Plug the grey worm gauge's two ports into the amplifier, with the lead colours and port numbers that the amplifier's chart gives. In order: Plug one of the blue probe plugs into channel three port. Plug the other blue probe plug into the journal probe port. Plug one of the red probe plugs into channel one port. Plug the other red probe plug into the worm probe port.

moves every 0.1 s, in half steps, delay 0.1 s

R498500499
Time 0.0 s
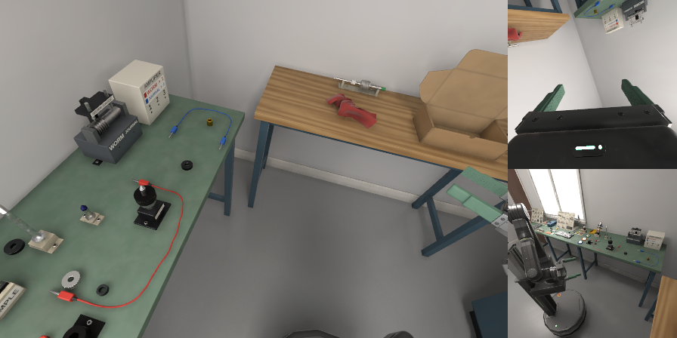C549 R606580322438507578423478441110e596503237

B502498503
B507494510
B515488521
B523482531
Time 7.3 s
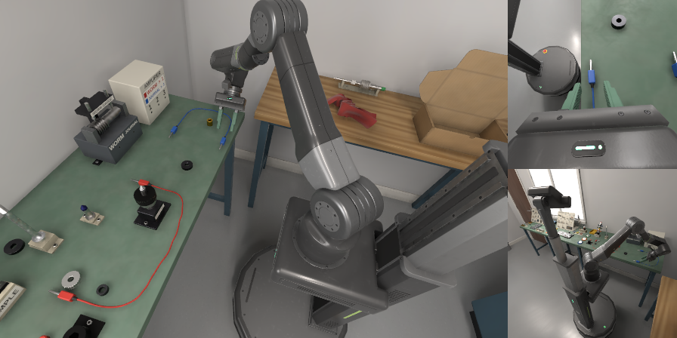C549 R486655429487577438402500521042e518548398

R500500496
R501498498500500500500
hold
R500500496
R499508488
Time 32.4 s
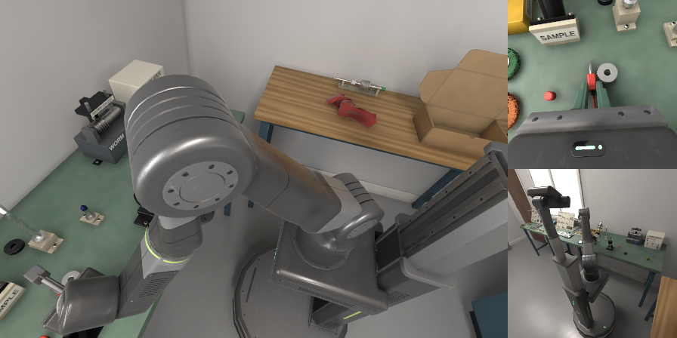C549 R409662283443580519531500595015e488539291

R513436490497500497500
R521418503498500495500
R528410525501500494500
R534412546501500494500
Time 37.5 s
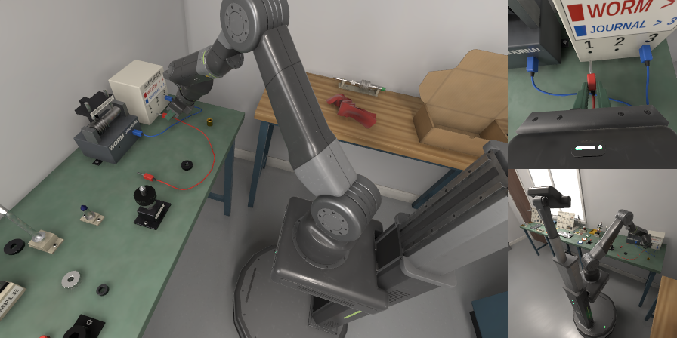C549 R430653441442580516526500597015e504539378

R483498504
R483496504
R481498503
R476498505
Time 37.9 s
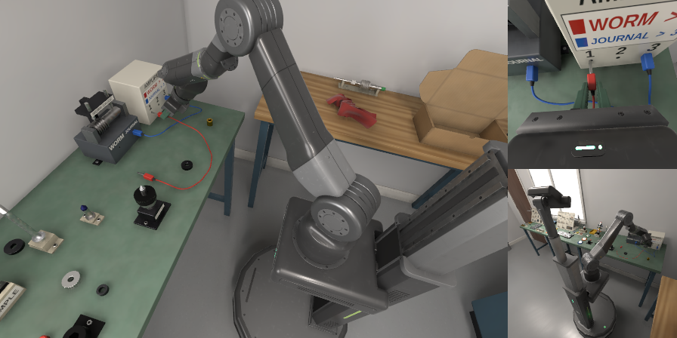C549 R426653442442580516527500596015e501541378

R470498504
R472496503
R472496503
R474498504501500503500
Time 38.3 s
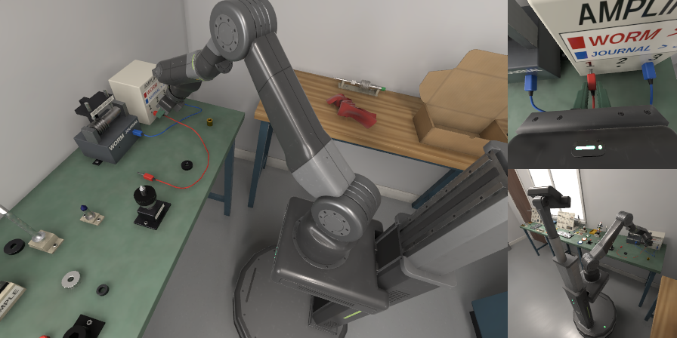C549 R421653444443581516527500596015e499544378

R475498502
hold
hold
R497496497
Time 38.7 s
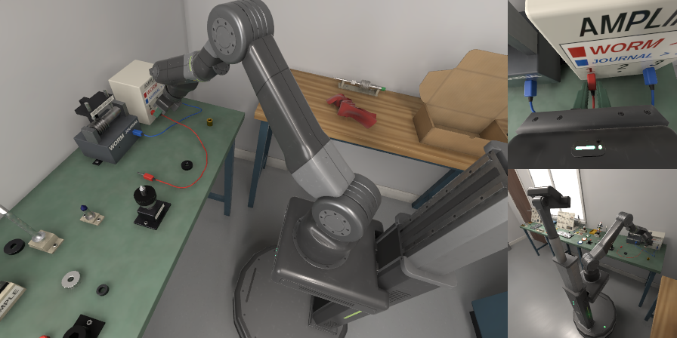C549 R419653444443580516527500596015e497546378

R504496495
hold
R504496495
hold
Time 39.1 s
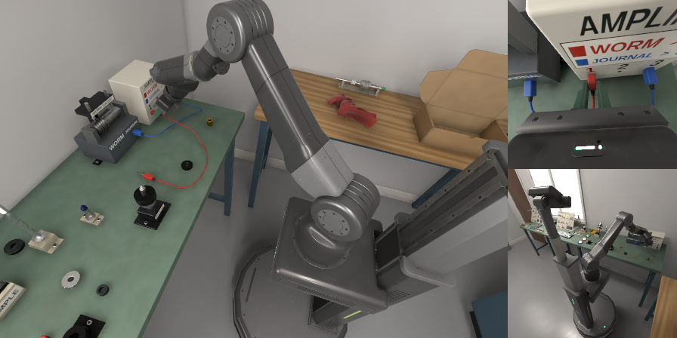C549 R419653444442580517527499596015e497545378

hold
R502496495500498500527
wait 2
R504496495499500502500
hold
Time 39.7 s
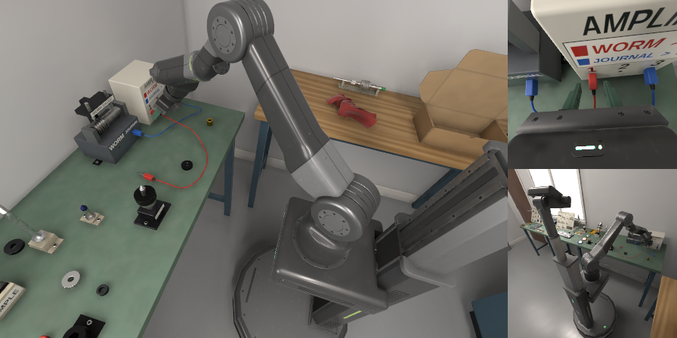C549 R419653444442580517527500596042e498545378

hold
R505492493
R515478487
R521474468500498500500
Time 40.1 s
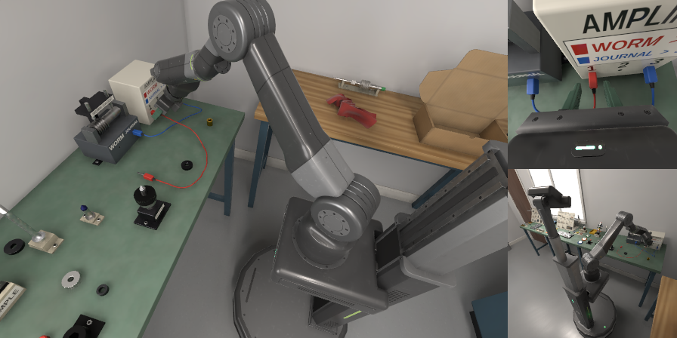C549 R420652443442580516527500596042e498544378

R520480439500494500500
R519492412500492500500
R519498397500492500500
R520502391498492499500
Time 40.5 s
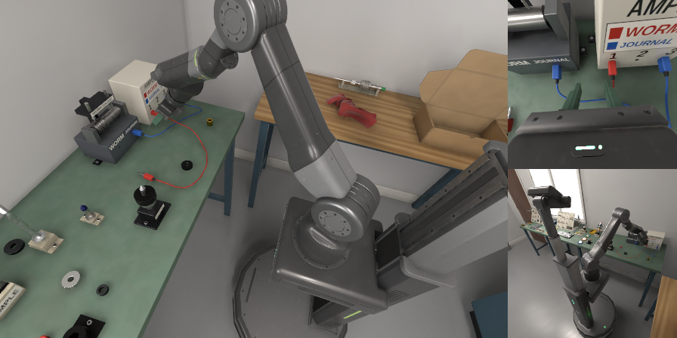C549 R424649431441579514524500597042e502536371

R519504388498492499500
R521504389500492500500
R522504390500492500500
R524504390498490499500
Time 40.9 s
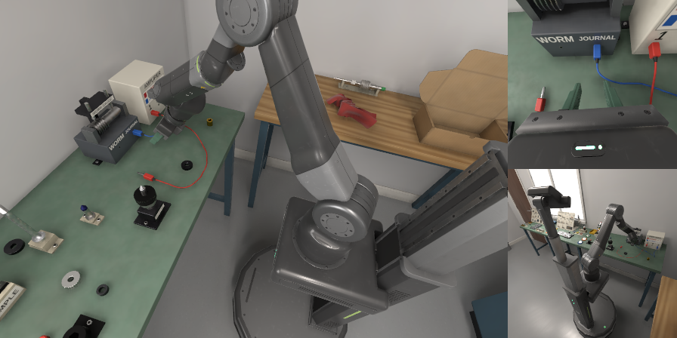C549 R429650405440580510517500598042e504529360

R526504391498490499500
R525504399500492500500
R523504412500494500500
R518504429500494500500
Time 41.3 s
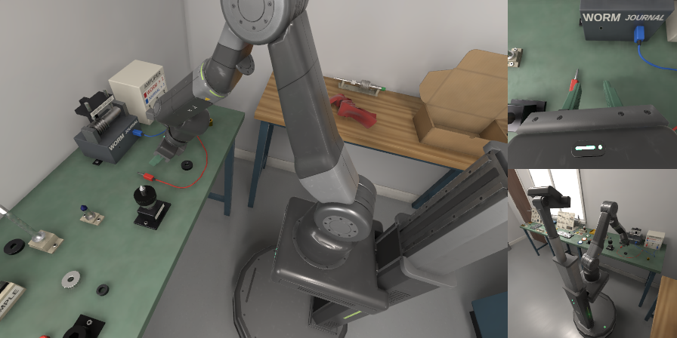C549 R433651382440580507511500599042e506523350

R513504447
R506506467
R498510484498498499500
R495508496
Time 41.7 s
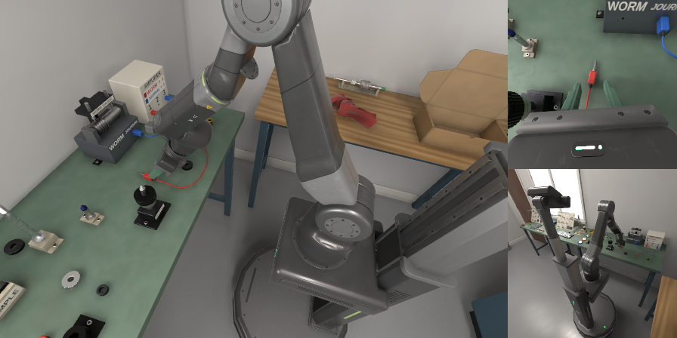C549 R435652372440580506509500600042e507521345

hold
hold
hold
hold
R500500500
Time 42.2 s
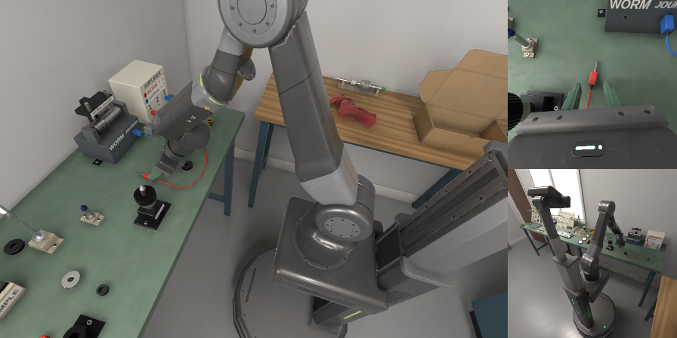C549 R435653372440580505509501600042e506522346

R501500503
hold
hold
hold
R494510499
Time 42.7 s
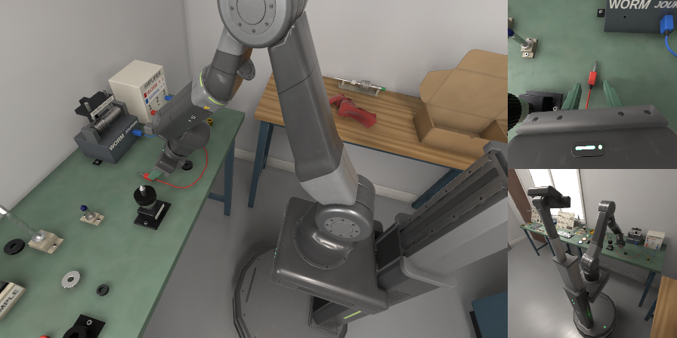C549 R435653372440580505509501600042e505522346

R484522502502500501500
R479532504
R479532504
R484526502
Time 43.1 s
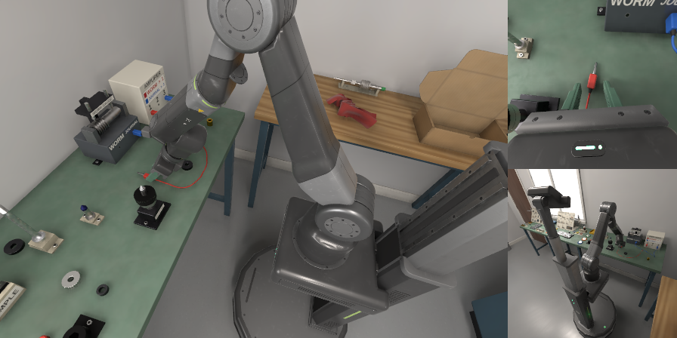C549 R432657373440580505509500600042e501526348

R488516501
R494506499
hold
hold
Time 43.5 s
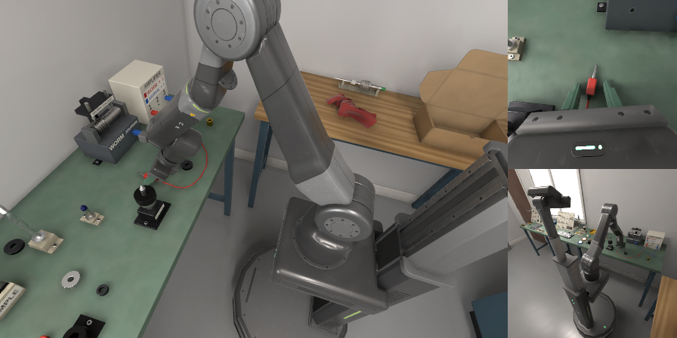C549 R428662373440580505509500600042e497529349

R503498499500500500460
R503498499500500500460
R503500499500500500460
hold
R502498501500500500477
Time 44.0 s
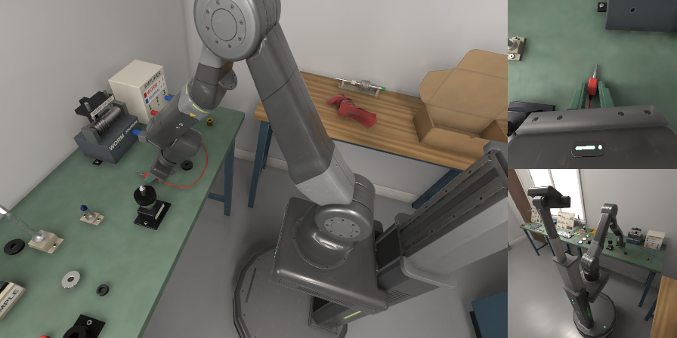C549 R428662373440580505509500600015e497529349

hold
R502496501
R501486512502502501500
R500472524500504500500
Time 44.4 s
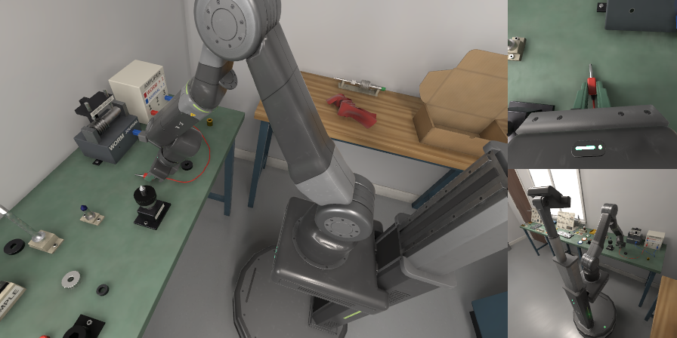C549 R429662374440580505509500600015e497529349

R488458536500508500500
R476454544500512500500
R469464545500516500500
R468478543502516501500
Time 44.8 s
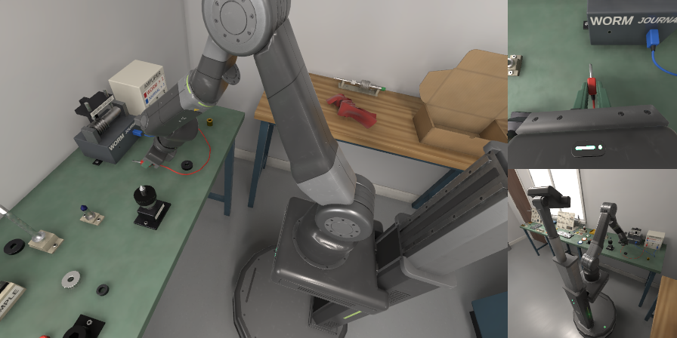C549 R425653382441580509515501599015e500527348

R472496538502514501500
R480506535502510501500
R482504525501506503500
R484500512
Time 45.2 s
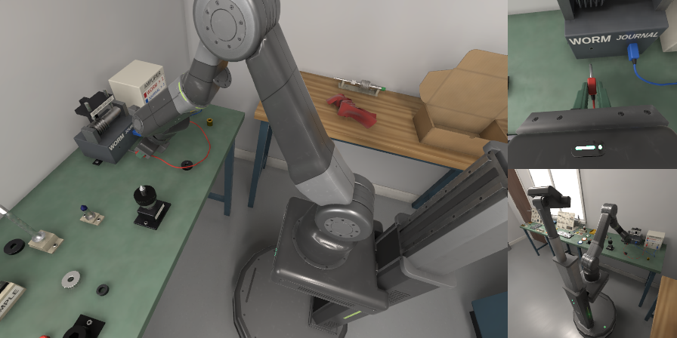C549 R419653391442580515524500597015e497529349

R488500503
R491498500
hold
hold
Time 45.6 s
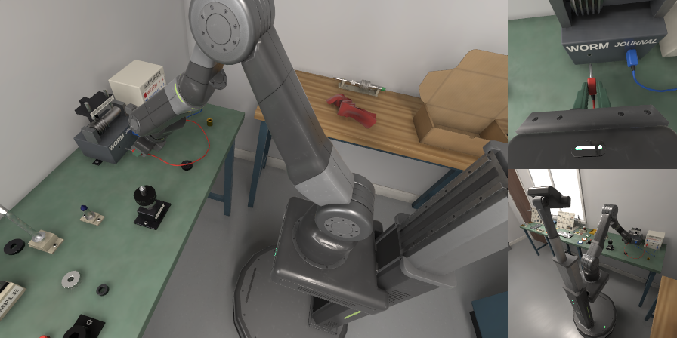C549 R416653392441579515525500597015e495531349

hold
R491498500501502498500
R480498500
R479498502500502500500
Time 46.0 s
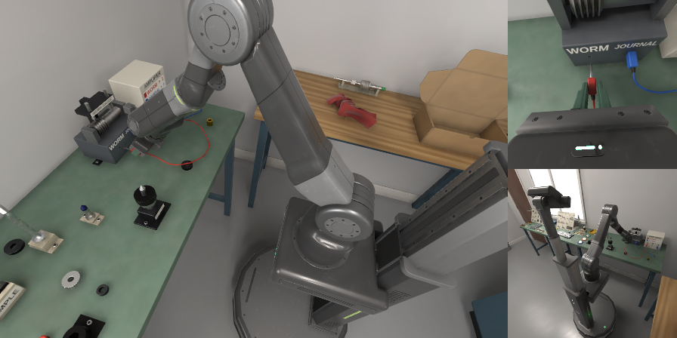C549 R415653392442580516525500597015e495531349

R485498504
R485498504
R481498505
R476498505
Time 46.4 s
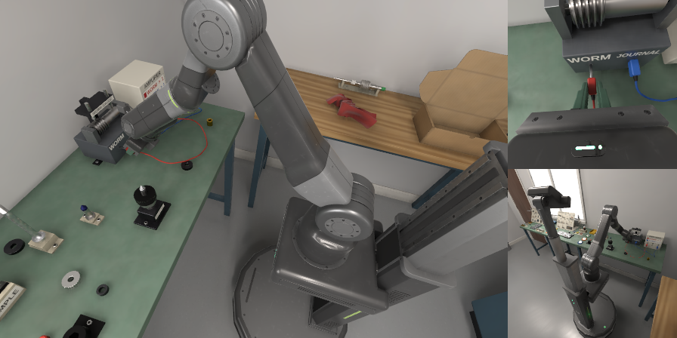C549 R411653393442580516526500596015e492533349

R472498505
R471498507
R473498508
R473498508
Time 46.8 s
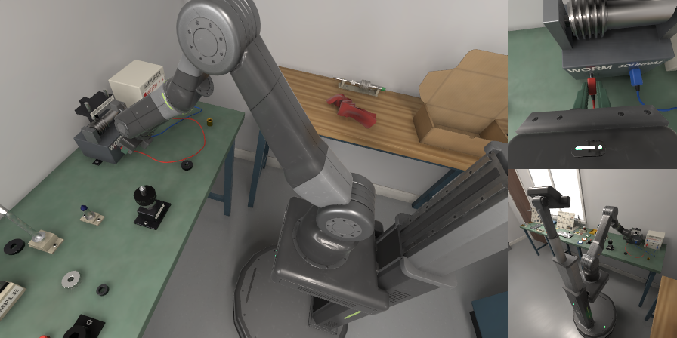C549 R406653394443580516526500596015e490536349

R479498504
hold
R488498503
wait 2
R496498500
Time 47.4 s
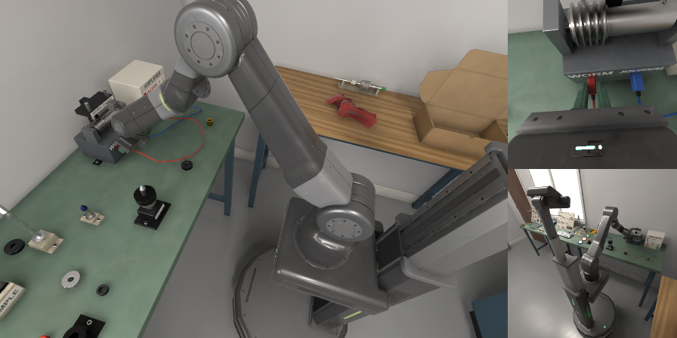C549 R404653395443581516526500597015e489537350

R505498498
hold
R505498498
hold
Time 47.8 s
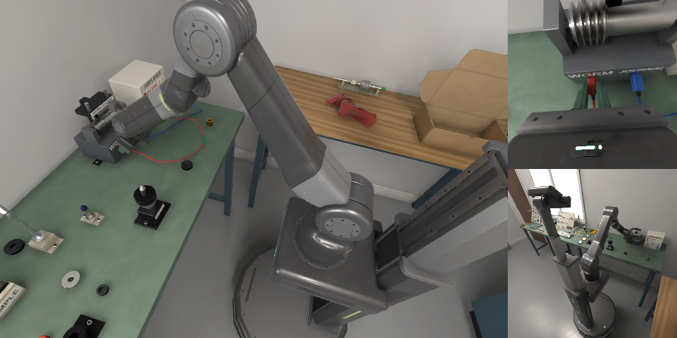C549 R404653395442580516526500597015e489537350

hold
R505498498500500500527
hold
hold
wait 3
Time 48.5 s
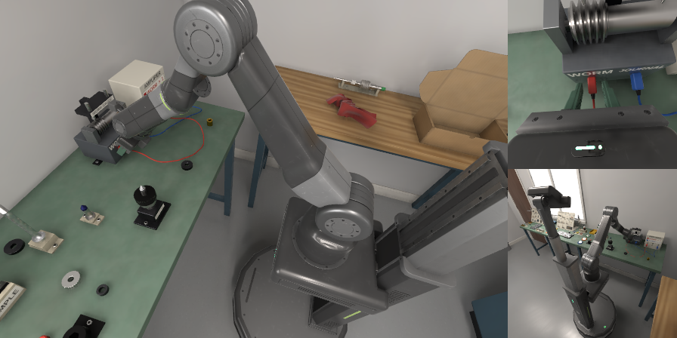C549 R405653394442580516526500597042e489536350

R508490497
R518476495
R533460490
R545448487
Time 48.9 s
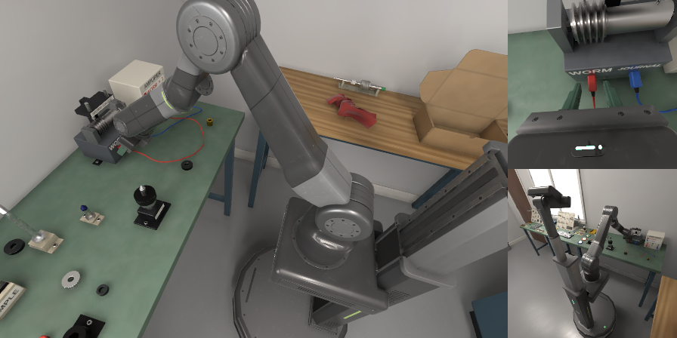C549 R406651394442580516526500597042e491534349

R557436486
R566432483
R569434482
R565442483
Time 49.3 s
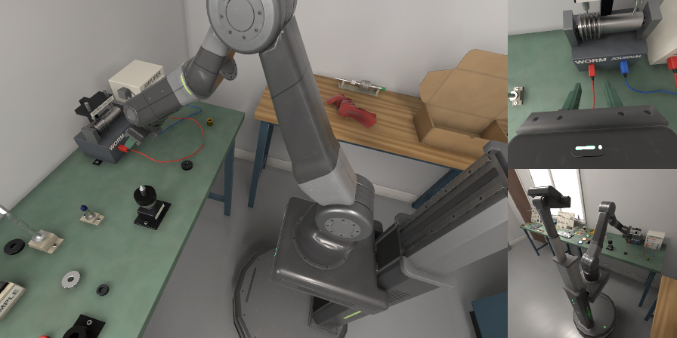C549 R418638391442580516526500597042e504523345

R552456486
R540468489
R525480493
R511490496
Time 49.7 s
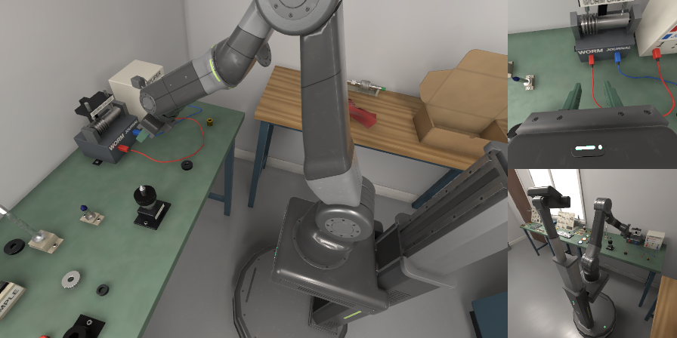C549 R429628388442580516526500597042e517515341

hold
hold
hold
R503498499
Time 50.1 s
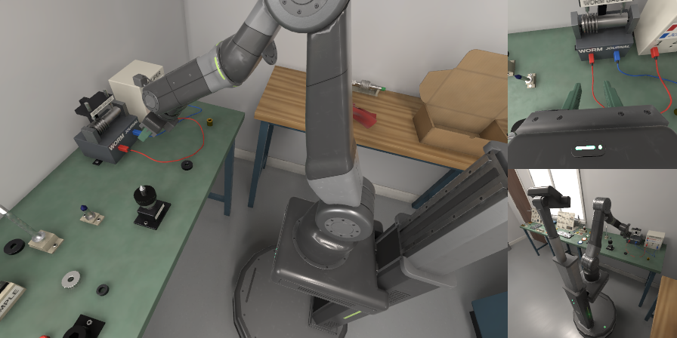C549 R431627387442580516526500597042e518514340

hold
hold
hold
hold
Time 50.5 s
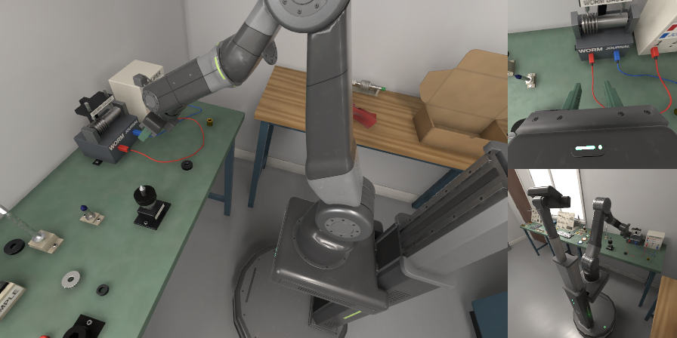C549 R431627387442580516526500597042e518514340

hold
hold
hold
hold
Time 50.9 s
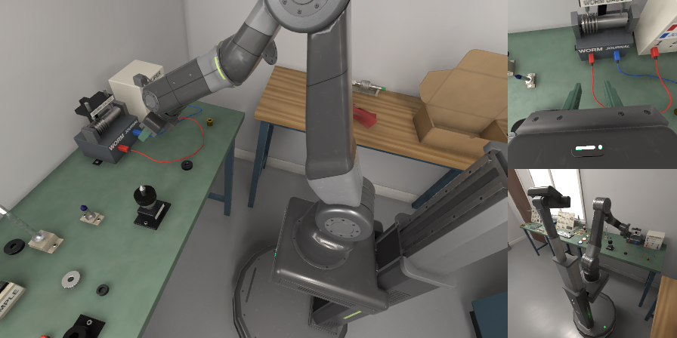C549 R431627387442580516526500597042e518514340

done
